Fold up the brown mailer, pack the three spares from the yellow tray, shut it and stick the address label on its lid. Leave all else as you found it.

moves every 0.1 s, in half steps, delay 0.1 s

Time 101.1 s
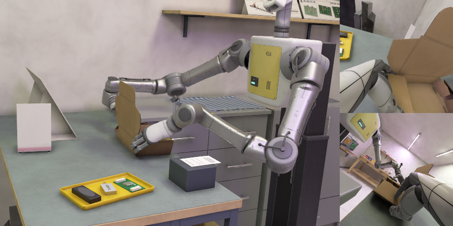C513 R461618704532577444535436432012t515530634i517569634m507548580r489543571e512579777 L485613633477560576585475546103t509510632i523393636m507387635r489387631e601604581

R519468469500514507500 Li501506501r499500500
R518468467498518508500i499502501
R520472463498520508500
R521478461498518508500 Li501506502
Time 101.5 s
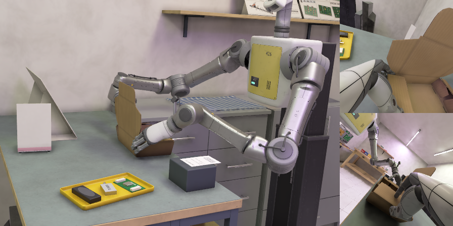C513 R465612696520578441530438427014t515530634i516573636m507548580r489543571e518582786 L485613633476560576585475546103t509510632i524394636m507387635r488387631e601605582

R523486458499516506500 Li501507502
R523492458499514506500t500501500i500499500 Li501508502
R518502471505510508500
R508512486512506507500i500498499
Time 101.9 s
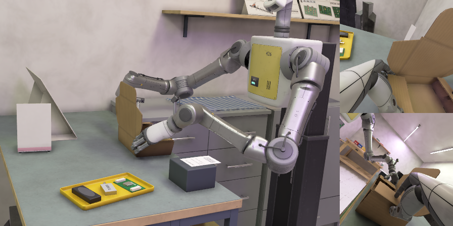C513 R468610688511580441526440424015t515529634i516573636m507548580r489543571e522584789 L485613633476560576585475547103t509510632i524395637m507387635r488387631e601605582

R503524495516504508500 Li500506501
R504532493518504509500e490488501 Li500505501
R507534493525504508500t500502500
R508530491531504507500i500498500 Li500504501
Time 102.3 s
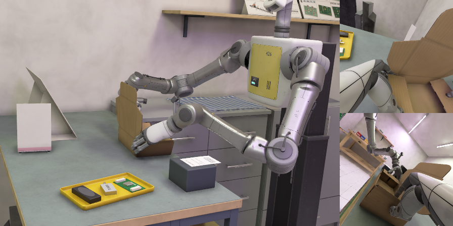C513 R468616688505587450527451417014t515530634i516572635m507548580r489543571e521583790 L485613633476560576585475547102t509510632i524395637m507387635r488387631e601605582

R506518494523504505500
R505512499 Li501504501
Rt501513497i502487497m500499501r500500499
Rt502526491i504476491m500499498r500500497 Li501503500
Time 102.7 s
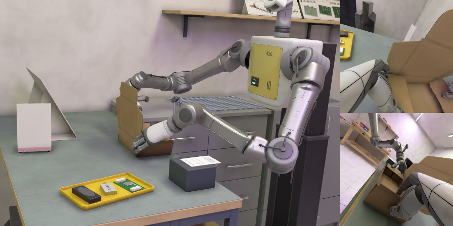C513 R468618687502592462526463411013t515530634i516570635m507548578r489543571e519579790 L485613633476560576585474546102t509509632i524395637m507387635r488387631e601605582

Rt504536485i506467485m500500497
Rt504535485i505472487r500500497 Li501502500
Rt504534486m500500497r500500497 Li500503501
Rt503532487m500500497r500500497 Li500504501
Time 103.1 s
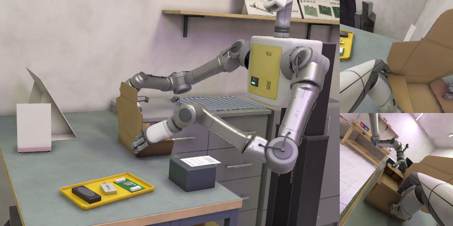C513 R468618687501593462526463411005t516535633i519565634m507549574r489544568e519579790 L485613633477560576585475546102t509510632i525395636m507387635r488387631e601605582

Rt503531487m500500497r500500497 Li500504501
Rt503530487i503473487m500500497r500501497 Li500502500
Rt503530487m500500497r500501497
Rt503530487m500500497r500501497 Li500502501
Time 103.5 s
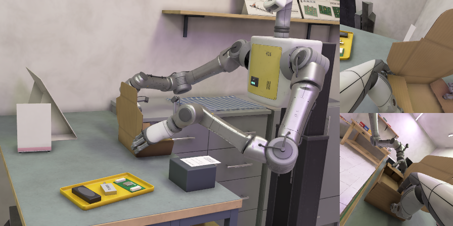C513 R468619688502593462526463411004t516536633i518565634m507549571r489544564e519579790 L485613633476560576585475546102t509510632i525396637m507387635r488387631e601605582

Rt503530487r500501497 Li500502501
Rt504530487 Li500504501
Rt504530487r500501499 Li500503500
Rt504530487r500501499 Li500502500
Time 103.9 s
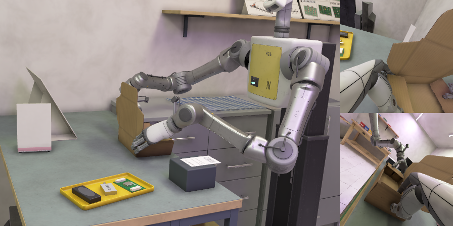C513 R468619688502593462526463411005t516536633i518565634m507549568r489545561e519579790 L485613633476560576585475546102t509510632i525395637m507387635r488387631e601605582

R508512495t504530487 Li500501500
R508526495497498498500t504530487 Li500502501
R510538492501500498500t504530487 Li499503501
R512542488511502502500t503528488i505472487 Li499503501
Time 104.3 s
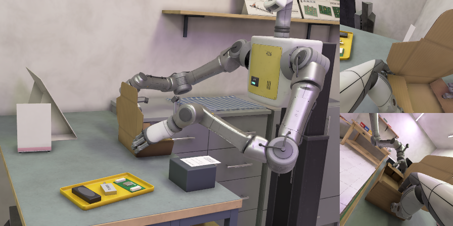C513 R468619688501592461526462411002t517538632i518564634m507549568r489546560e519579790 L485613633477560576585475546102t509509633i525394637m507387635r488387631e601605582

R512546484520502505500t503527488 Li500503500
R514548481526502507500t503527489i505475488
R514546481523502505500t502527489
R515544483513502501500t503527489i504480490 Li500504501
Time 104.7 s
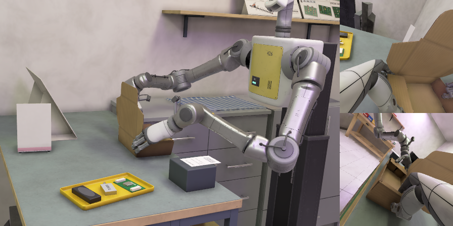C513 R468621687493597477526479406000t517537632i518557632m507549565r489546560e516576789 L486613633477560576585475546101t509508633i524394636m507387635r488387631e601604582

Rt503529488i504481490 Li500505502
Rt503529488 Li500506502
Rt503529488 Li500504501
Rt503529488
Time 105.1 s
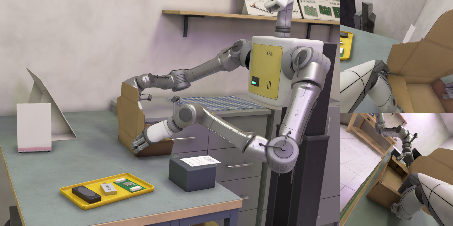C513 R468621687492597479526481405000t516537632i518556631m507549564r489546560e516576789 L485613633476560576585475546102t509509633i524394637m507387635r488387631e601605582

Rt503529488 Li500502500
Rt503529488 Li500501500
Rt503529488
Rt503530488
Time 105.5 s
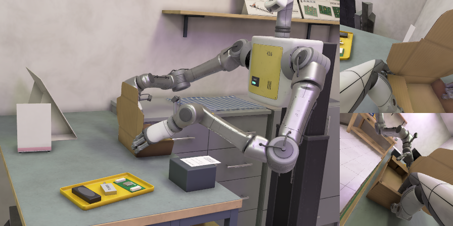C513 R468621687492597478526481405000t516536632i518556631m507549564r489546560e516576789 L486613633476560576585475546102t509509633i524394636m507387635r488387631e601605582

R513534489t502520493i502488494m500500502
R513520494t500505499i500497499m500500501
R512504496t500499500i500501500
R512488500 Li500502501
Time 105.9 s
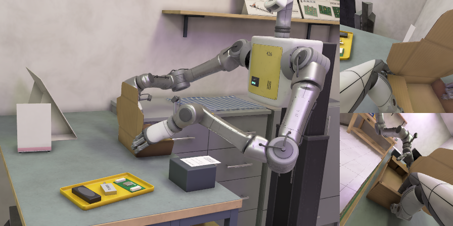C513 R468621687493597479526481405002t516534633i518556631m507549564r489546560e516575789 L485613633476560576585475546102t509510632i524395637m507387635r488387631e601605582

R507466504t500501499i500502500 L505508499496502502500i500502500
R502430508497498498500i500502500 L504504498499510497500i500498500
R502412504495498497500t500498499i500506501m500500501r500499501 L500500496502516492500i501497499e481464470
R508420491497500498500t499493501i499514503m500500504r500498505 L499496486506520490500i501496499
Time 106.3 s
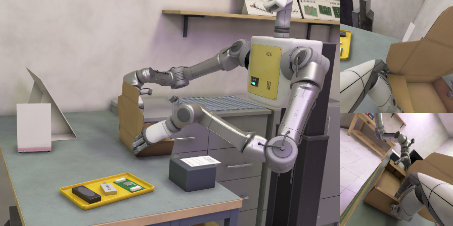C513 R469609688495597477526479406005t516533632i518559632m507549565r489546560e515570792 L485613633484560578587471541102t509508633i525392636m507387635r488387631e599601578

R516442470502500501500t498491501i498515503m500498509r500497507 L501492472508520486500i501497499
R526468450511502505500i498512502m499500508r500499508 L504492463509516482500i500494498
R531490437518504509500t499496501i499506501m499499509r500500506 L509492454509512482500i500494498
R532518435520504510500i500504501m499500506r500500504 L515492446508510484500
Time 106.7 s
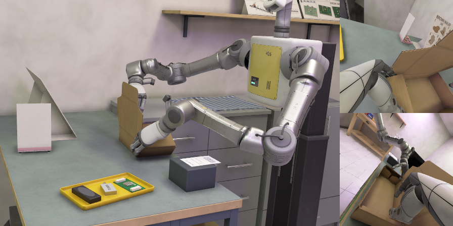C513 R473602679492598484525486404021t514524634i516575635m507548574r489544569e510567786 L486612626500556583586458528100t509506633i525392636m507387635r488387631e595592571

R527542444516502508500m500500502 L519488439506508487500t500503500
R521566461513500506500m500500502 L524486437502504492500t499504500
R514576478509500505500m500500502r500500501 L528482440499502497500
R509580489504502505500 L531478442496504502500
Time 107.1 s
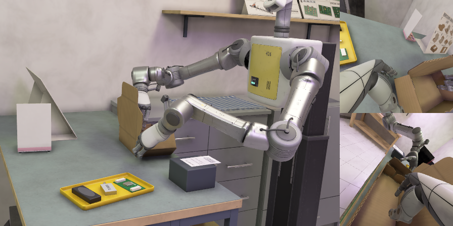C513 R477614671488599494525498403023t514523634i517578636m507547578r489543571e508572778 L491609613507553584585452524104t509510633i525392636m507387635r488387631e598586565

R505572496502502504500m500500502 L533470445491510506500
R502560501 L539462451489512507500
R502542501i499500500 L536460461490512508500
R502522501500500500500 L522476479
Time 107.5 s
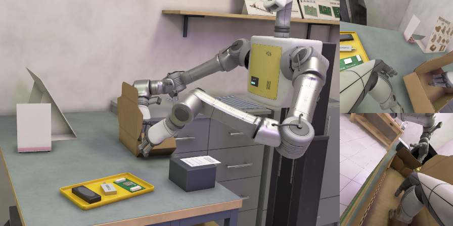C513 R477625670486599495524499403023t514523634i517577635m507547580r489543571e511577776 L497603604509558581588457521104t509510633i525392636m507387635r488387631e602582559

Rt500501500 L507494493
hold
hold
Rt501503500
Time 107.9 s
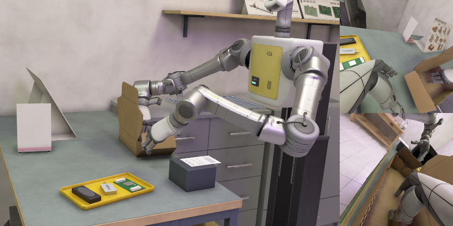C513 R477625670486599496524499403024t514522634i516577635m507547580r489543571e511578775 L499602602510559580589459520104t509510633i525392636m507387635r488387631e604580557

Ri500502500 Li498496499m499510500r500504500
Li495496498m498537491r499525498
Ri500502501 Li493497499m499559467r500561478
Rt501503500 Li494499499m501551450r501564450
Lm502528459r501540445
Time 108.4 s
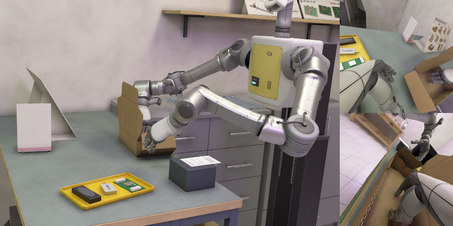C513 R477625670486599496524499403023t514523634i516577635m507547580r489543571e511578775 L499602602510559580589459520087t509510633i520388635m505425625r488416628e604580557

Rt501504500 Lr501511462
Ri500503501 Lm500502492r501499487
Ri499503501 Lm500500495r500500496
Rt501505500 Lr500500498
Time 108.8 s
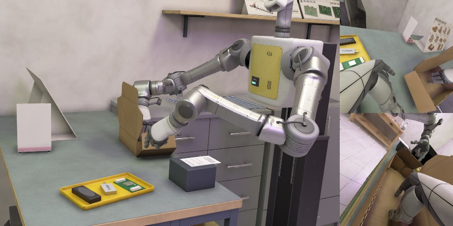C513 R477625670486599495524499403023t514523634i516577635m507547580r489543571e511578775 L499602602510559580589459520073t509510633i517388634m507453584r489456573e604580557

L501498503497504505500t501495501i500508501
L502498504492512516500t501491501i499511501
Ri499504500 L504500505492516525500t502489501i500513501
L504500505491518527500t502490500i500511500
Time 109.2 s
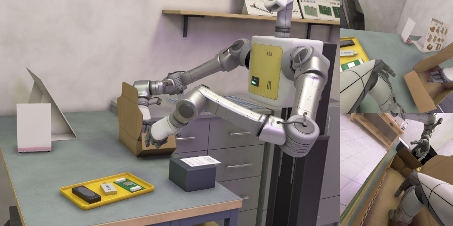C513 R477625670486599495524499403023t514523634i516577636m507547580r489543571e511578775 L499602602510563577593466516062t510503634i516397635m507453580r489456571e606581557

L504500505491518527500t502491500i500511500
Rt501505499 L504500505491518527500t502491500i500511500
L504500505492518528500t502490500i500511500
L506498506492518528500t502490500i500511500
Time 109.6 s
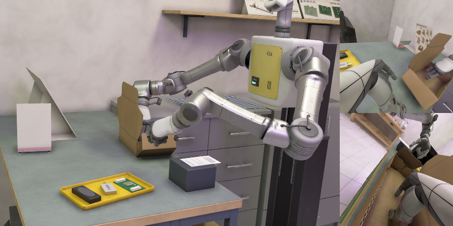C513 R477625670486599496524499403023t514523634i516578635m507547580r489543571e511578775 L500602603507569572598484506046t511493634i516410635m507453580r489456571e608583558

L505500508492518528500t502491500i500511500
L505500508491518527500t502491500i500511500
Rt501506500 L504500505491518527500t501492500i500505500
L505500503491518527500t501492500i499505500
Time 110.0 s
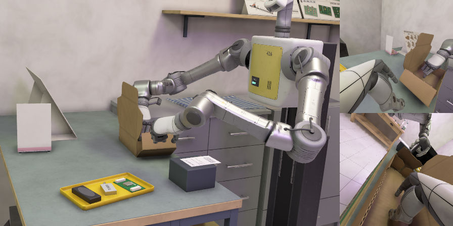C513 R477625670486599495524499403023t514523634i516578635m507547580r489543571e511578775 L501602604501574567600504494027t513481634i517423636m507453580r489456571e611585559

L506500506492518528500t501492500i499504500
Ri499503501 L506500506492518528500t500499499i500505499
L506500506491518527500t501492498i502512497m500500498r500500498
L504500505491516527500t500499500i500501500m500501500r501500500
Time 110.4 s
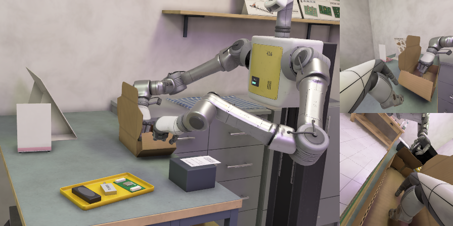C513 R477625670486599496524500403023t514524634i516578635m507547580r489543571e511578775 L502602605494578562595523480016t515473634i516429635m507453580r489456571e614588560

L506502506491518527500t500498501m500500501r500500501
L506502506492518528500t499501501i499497501m500500501r500500501
L504500505492518528500t500491498i501508498m500500498r500500498
Rt501506499 L504500505491518527500t500499500i500498500m499500500r500500499
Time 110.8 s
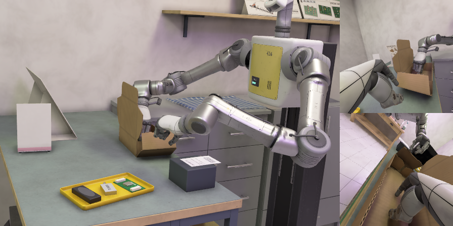C513 R477625670486599496524499403023t514524634i516578636m507547580r489543571e511578775 L503603606486580558585540466013t515471634i516430635m507453580r489457572e616590561

L505502503491518527500m500500501r500500501
L507502504491518527500m500500501
L506502506491518527500r500500501
Ri500503500 L504500505491518527500
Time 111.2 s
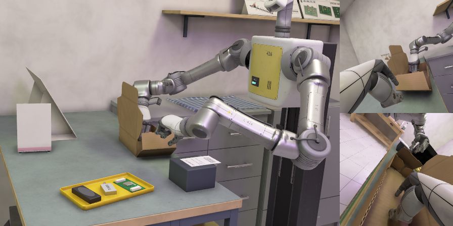C513 R477625670486599495524499403023t514524634i516578636m507547580r489543571e511578775 L503603606477580555571553453012t515469634i517430635m507453581r489457571e616593563

L504502505492518525500
L507502504492518525500
Ri500502501 L507502504491518527500
L507502504491520527500
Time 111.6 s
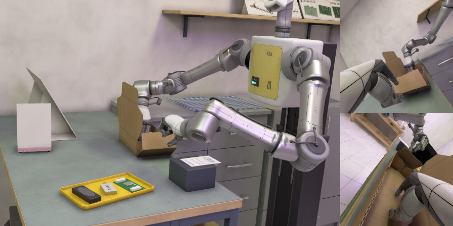C513 R477625670486599496524499403023t514524634i516578635m507547580r489543571e511578775 L504603607468578553552561441012t515470634i517429635m507453580r489457572e616595565

L502502504494516522500
Ri500502501
L500500500
hold
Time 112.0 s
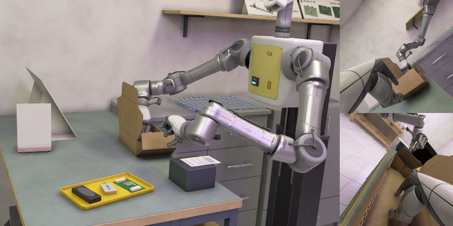C513 R477625670486599495524499403022t514524634i516578636m507547580r489543571e511578775 L505603608462576553536565433013t515470634i517429635m507453580r489457572e615597567

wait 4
Rt501505499i499502500
hold
hold
hold
L492522516496500491500
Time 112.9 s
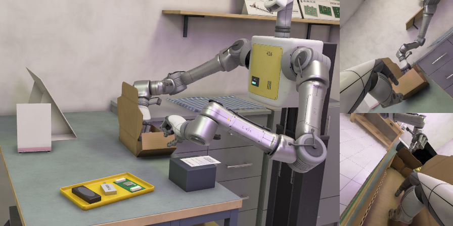C513 R477625670486599495524499403023t514524634i516578635m507547580r489543571e511578775 L505603608462576553537565433013t515470634i517429635m507453580r489457572e615597567

L481544535494502482500
L474548547494502482500
L473538552
L476530555498500496500
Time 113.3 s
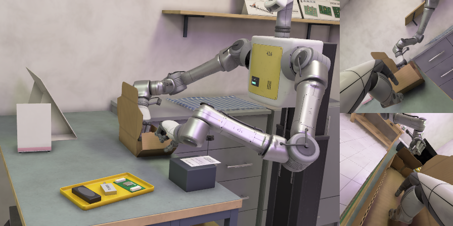C513 R477625670486599495524499403023t514524634i516578635m507547580r489543571e511578775 L501611615470581551542559431013t515470634i517429635m507453580r489457572e610597569

Ri500502501 L477520556
Rt501506500 L481502547499500502500
L487488537500500504500
L489482529499498506500
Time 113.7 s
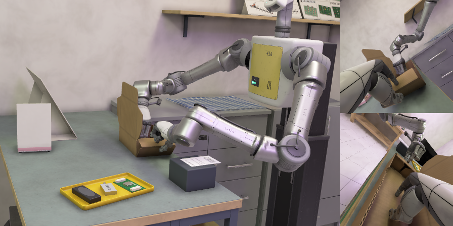C513 R477625670486599495524499403022t514524634i516577635m507547580r489543571e511578775 L497614625471581551542559431012t515470634i517429635m507453580r489457572e605600574

Rt501505500i500503500 L491482527499498506500
L489486529499498509500
L487488532499500509500i499499501
Rt501504500 L486494534500500507500
